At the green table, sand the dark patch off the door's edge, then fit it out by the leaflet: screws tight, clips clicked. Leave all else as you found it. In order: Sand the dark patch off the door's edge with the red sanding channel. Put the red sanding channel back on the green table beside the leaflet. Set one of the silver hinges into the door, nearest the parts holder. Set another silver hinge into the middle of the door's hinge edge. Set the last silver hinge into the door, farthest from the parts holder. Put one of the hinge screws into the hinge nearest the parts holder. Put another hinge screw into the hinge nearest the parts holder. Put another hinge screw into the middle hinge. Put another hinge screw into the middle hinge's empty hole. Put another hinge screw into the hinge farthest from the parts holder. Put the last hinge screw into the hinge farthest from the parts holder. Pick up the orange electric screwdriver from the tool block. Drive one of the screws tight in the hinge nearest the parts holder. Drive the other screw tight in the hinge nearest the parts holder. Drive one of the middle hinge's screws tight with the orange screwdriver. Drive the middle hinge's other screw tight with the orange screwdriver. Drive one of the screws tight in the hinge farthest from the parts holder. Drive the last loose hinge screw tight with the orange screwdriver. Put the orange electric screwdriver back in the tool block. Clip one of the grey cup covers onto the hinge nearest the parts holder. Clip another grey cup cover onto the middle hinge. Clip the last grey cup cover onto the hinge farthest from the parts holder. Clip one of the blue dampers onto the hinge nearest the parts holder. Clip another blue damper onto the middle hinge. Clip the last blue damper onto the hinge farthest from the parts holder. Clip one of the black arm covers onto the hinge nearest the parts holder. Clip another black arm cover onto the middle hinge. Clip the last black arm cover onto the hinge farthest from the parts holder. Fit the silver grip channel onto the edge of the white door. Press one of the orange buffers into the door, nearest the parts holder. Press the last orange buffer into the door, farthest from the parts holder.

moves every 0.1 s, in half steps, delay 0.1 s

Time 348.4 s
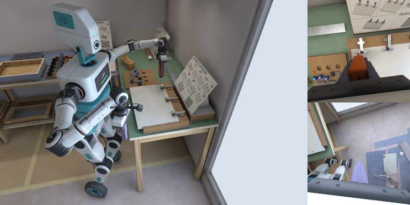C540 R467692406500600500481500402000e410658371 L519713597500600500525500403042e456671629

L512492444500506500500e534492478
L511502453e526488483
L507506469500502500500
hold
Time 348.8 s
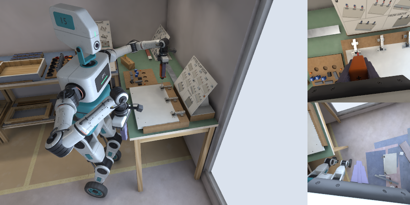C540 R467693406500600500481500402000e410659371 L521713588500600500522500402042e461670626

L500500496
hold
hold
L500504500
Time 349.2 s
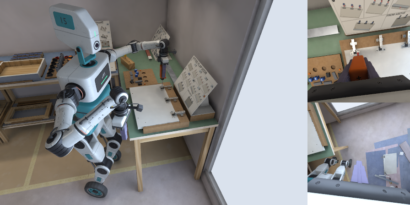C540 R467693406500600500481500402000e410659371 L521713587500600500522500402042e462670626

L502510502
L502512502
L500512500
L500510500
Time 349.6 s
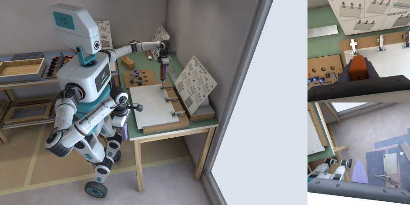C540 R467693406500600500481500402000e410659371 L522716587500600500522500402042e461671626

L500510500
L500514500
L500516500
L500518500
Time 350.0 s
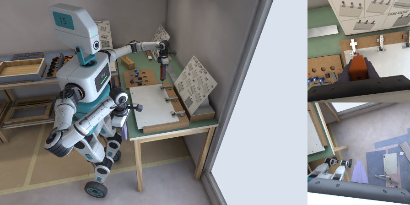C540 R467693406500600500481500402000e410659371 L521716587500600500522500402042e461671626

L502520500
R502500500
hold
hold
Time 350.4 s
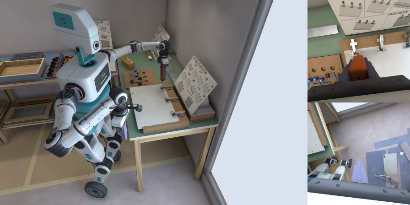C540 R467693406500600500481500402000e410659371 L522716587500600500522500402042e461671626

L502520500
L500520500
hold
hold
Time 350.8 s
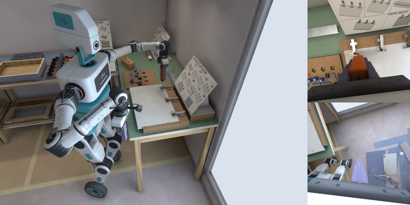C540 R467693406500600500481500402000e410659371 L521716587500600501522501402042e461671626

hold
R502500502 L502518500
L502518500
L500518500
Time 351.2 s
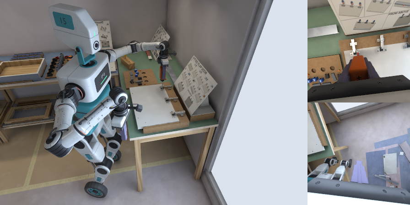C540 R467693406500600500481500402000e410659371 L522717587500600500522500402042e461671626

L500518500
hold
R502500502
hold
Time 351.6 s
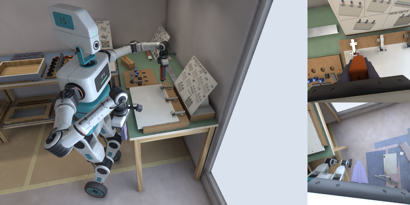C540 R467693406500600500481500402000e410659371 L521717587500600500522500402042e461671626

hold
hold
hold
hold
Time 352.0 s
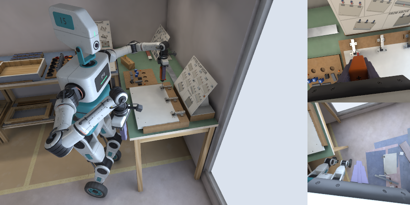C540 R467693406500600500481500402000e410659371 L521718587500600500522500402042e461672626

hold
hold
hold
hold
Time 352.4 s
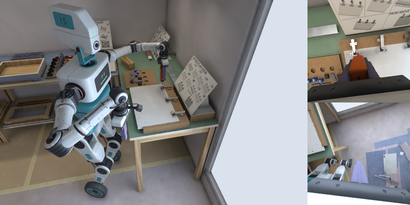C540 R467693406500600500481500402000e410659371 L521718587500600500523500403042e461672626

hold
hold
hold
L502512498500506500500
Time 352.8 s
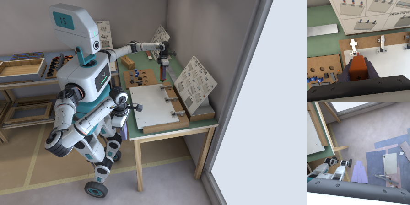C540 R467693406500600500481500402000e410659371 L521718587500600500524500403042e461672626

hold
L502512500
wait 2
L500506500500502500500
L500500500500498500500
L500498500
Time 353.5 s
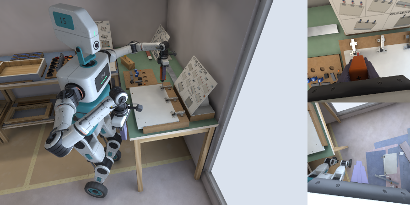C540 R467693406500600500481500402000e410659371 L522718587500600500524500403042e461672626

L500494500
L500490500
R500500500 L500486500
hold
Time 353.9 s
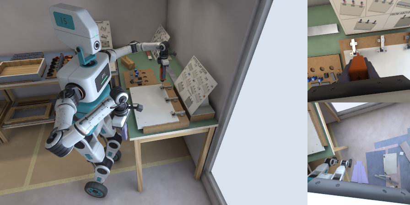C540 R467693407500600500481500402000e410659371 L522717587500600500525500403042e461671626

hold
hold
L501482494
L502470484e511486493
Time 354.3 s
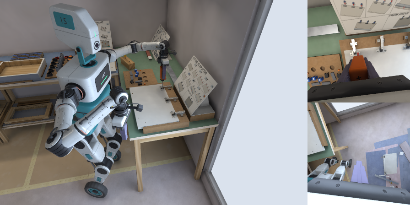C540 R467692407500600500481500402000e410659371 L522716587500600500525500403042e462671625

L510476459500502500500e522480484
L515490432e533482472
L519498415500502500500e546482459
Re498496500 L521500413e545482455
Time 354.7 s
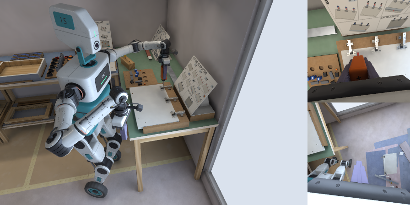C540 R467692407500600500481500402000e410659371 L524712576500600500524500403042e469667619

L518498422500502498500
L515498434
L509504455498502500500
L505506473
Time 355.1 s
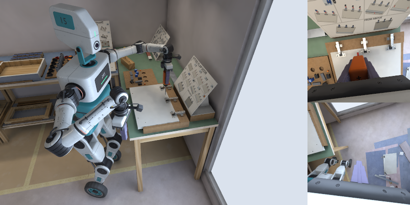C540 R467693406500600500481500402000e410658371 L528712560500600500522500403042e477666610

L503504488
hold
hold
L500504500
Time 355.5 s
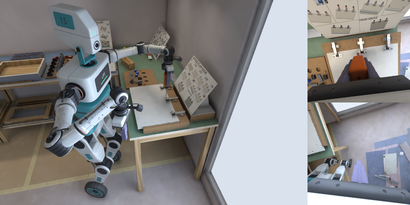C540 R467693406500600500481500402000e410658371 L528713557500600500522500402042e478666609

L500510500
L500512500
L500510500
L500510500
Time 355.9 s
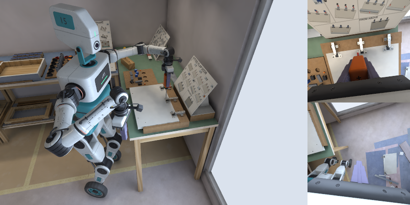C540 R467693406500600500481500402000e410658371 L528716558500600500522500402042e477667609

L500510500500500498500
L502514498
L502516498
L502518500
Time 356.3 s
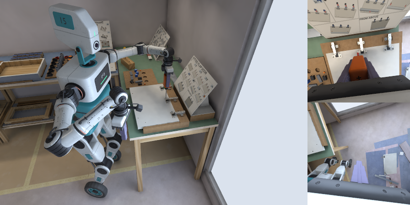C540 R467692406500600500481500402000e410658371 L528716557500600501522501402042e478667609

R502500500 L502520500
hold
R502500500
hold
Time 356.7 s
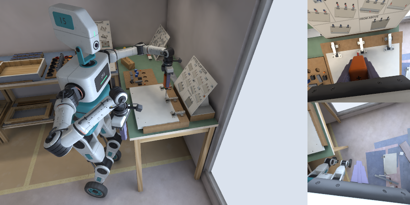C540 R467692406500600500481500402000e410658371 L528716557500600501522501402042e477667609

L502520500
R504500502
hold
L502520500
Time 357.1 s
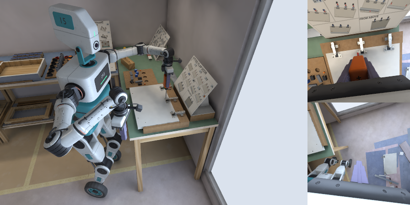C540 R467692406500600500481500402000e410658371 L528716557500600501522501402042e477667609

hold
hold
hold
L502518500
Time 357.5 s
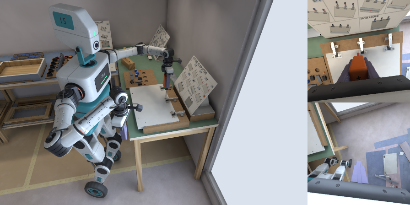C540 R467692406500600500481500402000e410658371 L528717557500600501522501402042e477667609

L502518500
hold
hold
hold
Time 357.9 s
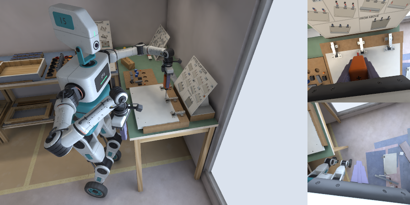C540 R467692406500600500481500402000e410658371 L528717557500600501522501402042e477668609

hold
hold
hold
hold
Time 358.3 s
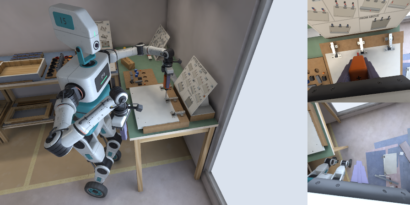C540 R467692406500600500481500402000e410658371 L528718557500600500522501403042e477668609

hold
hold
hold
hold
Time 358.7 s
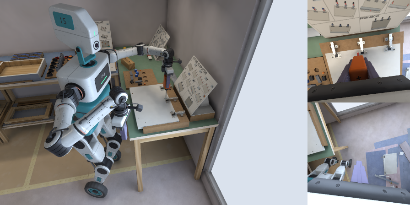C540 R467692406500600500481500402000e410658371 L528718557500600500523500403042e477668609

hold
hold
R500500500
L502512500
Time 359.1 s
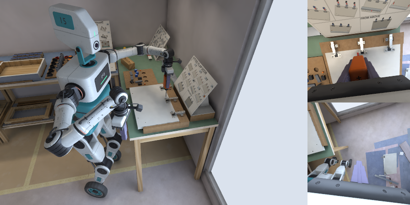C540 R467692406500600500481500402000e410658371 L528718557500600500524500403042e477668609

R502500500
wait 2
L502506500500502498500
L502500500500500498500
L502498500
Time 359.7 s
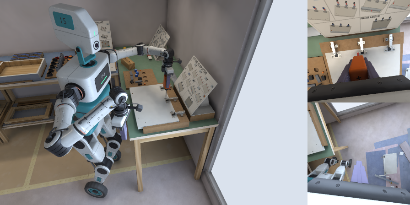C540 R467692406500600500481500402000e410658371 L528718557500600500524500403042e477668609

L502494500
L502490500500500498500
L502486500
hold
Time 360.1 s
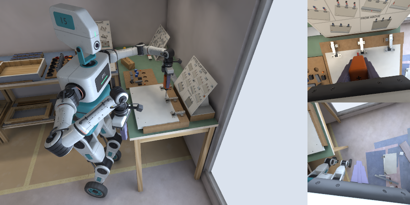C540 R467692406500600500481500402000e410658371 L528718558499600500524500403042e477668609

hold
R500502500 L498498500500500500500
hold
hold
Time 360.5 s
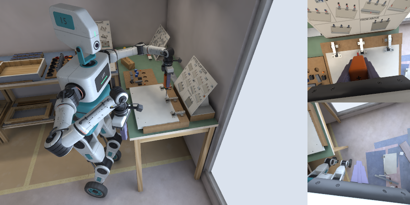C540 R467693406500600500481500402000e410658371 L529716557500600500524500403042e477667609

hold
L499482494
L502470484500502500500e511476487
L508476461e519470474
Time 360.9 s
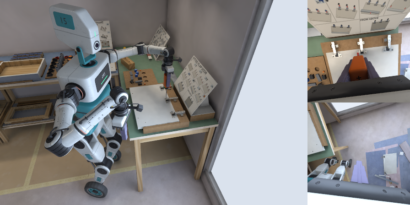C540 R467692407500600500481500402000e410658371 L529713556500600500524500403042e478665608

Re498498500 L512492444500504500500e526482461
L511504453
L507508469500502500500
L502504486
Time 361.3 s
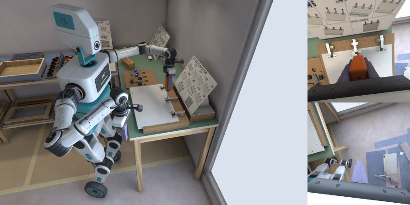C540 R467693406500600500481500402000e410658371 L531713546500600500522500402042e483663601

hold
hold
hold
L500502500
L500508500
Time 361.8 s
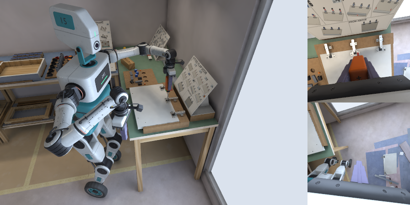C540 R467693406500600500481500402000e410658371 L531714546500600500522500402042e483663601

L500512502
L500512502
L498510500
L500510500
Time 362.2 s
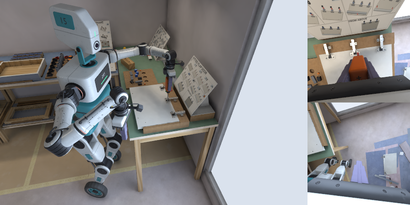C540 R467692406500600500481500402000e410657371 L531716546500600500522500402042e483664601

L502514500
L502516500
R500500500 L502518500
hold
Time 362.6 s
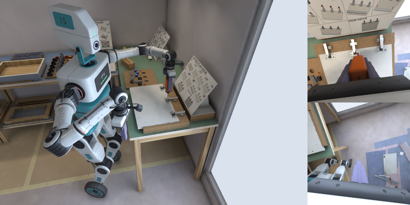C540 R467692406500600500481500402000e409658371 L531716546500600500522500402042e483664601

R502500500 L502518500
L502518500
L502518500
R504500502 L502518502
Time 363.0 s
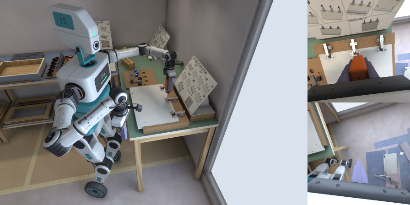C540 R467692406500600500481500402000e409658371 L531716546500600501522501402042e483664601

hold
L502518502
L502518500
hold
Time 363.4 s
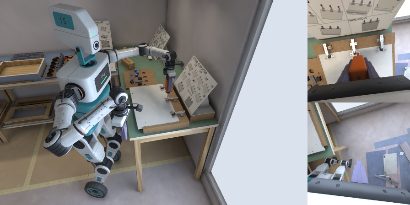C540 R467692406500600500481500402000e410658371 L531717546500600500522500402042e483665601

L502518500
hold
hold
hold
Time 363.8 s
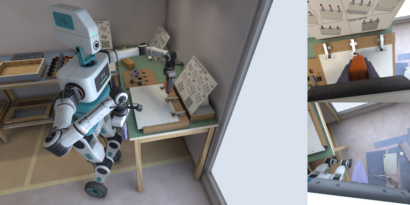C540 R467692406500600500481500402000e410658371 L531717546500600500522501402042e483665601

L502516502
hold
hold
L502514500
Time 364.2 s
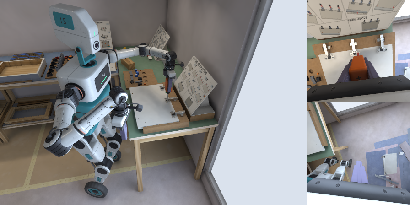C540 R467692406500600500481500402000e410658371 L531717546500600500522500402042e483665601

hold
hold
hold
hold
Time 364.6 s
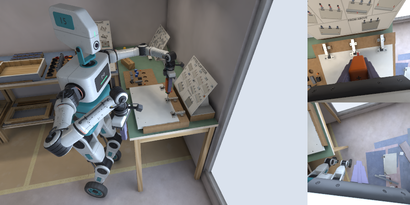C540 R467692406500600500481500402000e410658371 L531718546500600500522500402042e483665601

hold
hold
hold
hold
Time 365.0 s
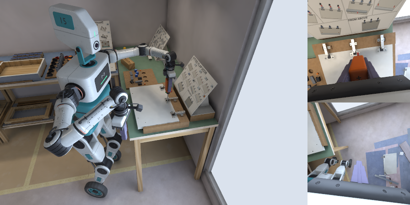C540 R467692406500600500481500402000e410657371 L531718546500600500523500403042e483665601

hold
hold
hold
L500506500500502498500
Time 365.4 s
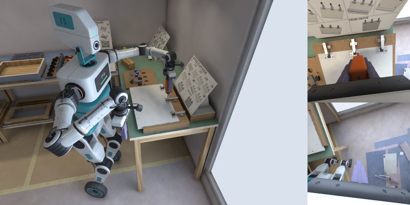C540 R467692406500600500481500402000e410657371 L531718546500600500524500403042e483665601

L500500500500498498500
L502496500
L502494500
L502490500
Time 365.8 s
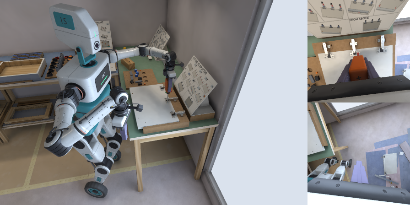C540 R467693406500600500481500402000e410658371 L531718546500600500525500403042e482665601

L500486500
L500486500
hold
hold
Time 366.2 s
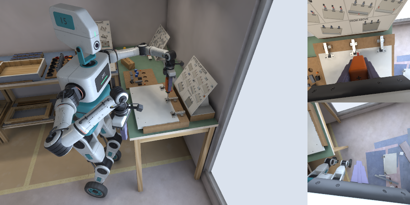C540 R467692406500600500481500402000e410657371 L531716546501600500525500403042e482664601

L501484494
L502470484
L508476459500502500500
L515490432
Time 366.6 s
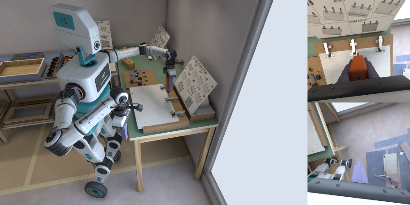C540 R467692407500600500481500402000e410657371 L531712543500600500525500403042e484662597

L519498417500502500500
L519500414500502500500
L518498420500502498500
L515498434500502498500
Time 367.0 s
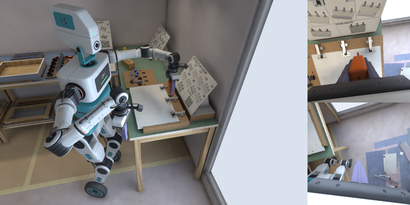C540 R467692406500600500481500402000e410657371 L535712525499600500523501403042e490661580

L509502455
L505506473
L503504488
hold
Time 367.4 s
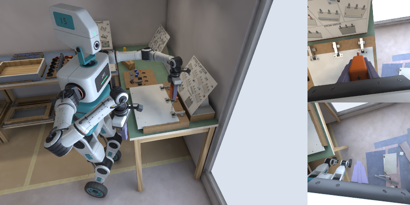C540 R467692406500600500481500402000e410657371 L537713516500600500522500402042e491661573

hold
L500498502
hold
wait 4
L500504502
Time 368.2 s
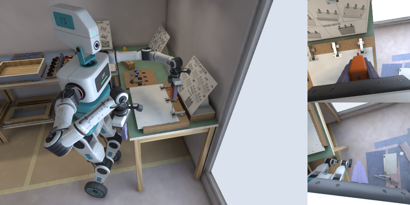C540 R467692406500600500481500402000e410658371 L538713516500600500522500402042e491661573

L500510502
L498512500
L498510498
L500510500
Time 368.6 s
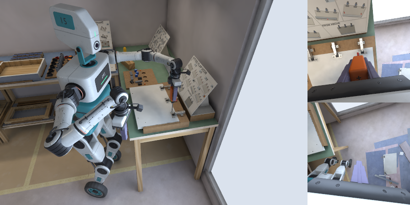C540 R467692406500600500481500402000e410657371 L537716516500600500522500402042e491662574

L502510502500500500500
L502512500
L500516500
hold
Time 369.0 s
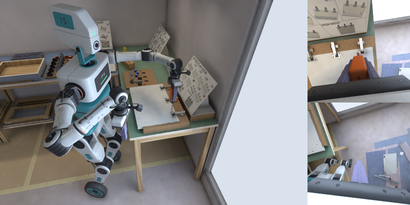C540 R467692406500600500481500402000e410657371 L537716516500600500522500402042e491662574

L502518502
R500500500 L502518500
R502500500 L502518500
hold
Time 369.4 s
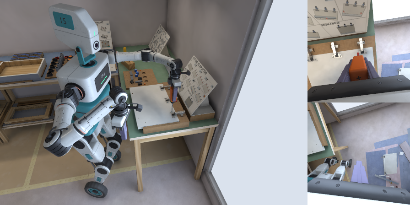C540 R467692406500600500481500402000e409658371 L537716516500600500522500402042e491662573

L500518502
L500518502
hold
L502518500
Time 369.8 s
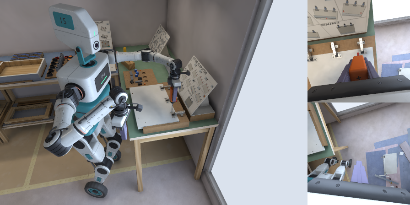C540 R467692406500600500481500402000e410658371 L537716516500600500522500402042e491663574

hold
L502518500
hold
L500518502
